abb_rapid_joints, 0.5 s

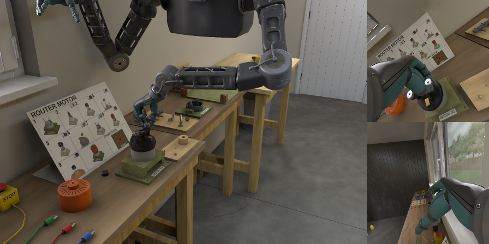R joints 7 27 28 142 49 -78 45, 475 -318 1425, 56 55 -62, 83 -40 39, 96, tips 15 -12 123, 21 106 124, 4 106 125, -13 107 122. L joints 49 25 -87 104 58 -49 -13, 346 -85 1024, 0 1 -100, -1 100 1, 13, tips 15 -33 124, 24 -61 125, 5 -61 125, -10 -41 57. Torso joints 755. Base. Camera 1327 596 1548, -81 -43 -40, -47 88 -1
T_ROB_R: MoveAbsJ [6.7,26.9,28.3,141.6,48.6,-77.8,44.6], vmax, fine, tool0;
T_ROB_R: g_MoveTo 96.0;
T_ROB_R: Set_thumb [15.0,-12.0,123.1];
T_ROB_R: Set_index [21.1,105.7,124.2];
T_ROB_R: Set_middle [4.0,106.3,125.3];
T_ROB_R: Set_ring [-12.5,106.7,121.6];
T_ROB_L: MoveAbsJ [49.2,24.8,-87.0,103.9,57.8,-49.2,-12.6], vmax, fine, tool0;
T_ROB_L: g_MoveTo 12.8;
T_ROB_L: Set_thumb [15.0,-33.0,124.3];
T_ROB_L: Set_index [23.8,-60.7,125.1];
T_ROB_L: Set_middle [5.3,-60.9,124.6];
T_ROB_L: Set_ring [-9.8,-41.5,57.0];
Set_torso [755.2];
Set_base [0.0,0.0,0.0];

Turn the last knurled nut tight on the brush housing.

T_ROB_R: MoveAbsJ [6.7,26.9,28.4,141.6,48.7,-77.8,44.6], vmax, fine, tool0;
T_ROB_R: Set_thumb [14.9,-12.0,123.1];
T_ROB_L: MoveAbsJ [57.5,11.2,-89.4,81.6,95.9,-71.4,-81.6], vmax, fine, tool0;
T_ROB_L: g_MoveTo 0.0;
T_ROB_L: Set_thumb [15.2,-50.5,118.5];
T_ROB_L: Set_index [21.9,-53.1,122.7];
T_ROB_L: Set_middle [5.4,-53.7,121.6];
T_ROB_L: Set_ring [-10.8,-42.9,55.7];
